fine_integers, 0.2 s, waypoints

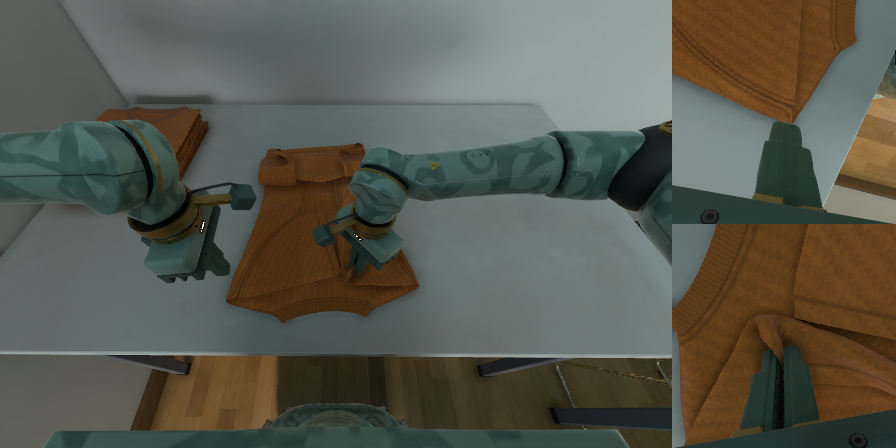R 412 -42 22, -10 11 -99, 76 65 -1, 3. L 365 180 109, 0 -8 -100, -100 -7 1, 0. Base. Head 0 54. Camera 183 0 480, 58 0 -81, 0 -100 0
41212,-4190,2182,-12633,-27289,-821,341,36479,17999,10899,22526,-21036,789,0,0,0,0,-17,9511

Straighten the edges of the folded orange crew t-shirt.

41754,-4482,4033,-12296,-27515,-847,594,36483,17994,10898,22525,-21038,789,0,0,-4,0,-7,9500
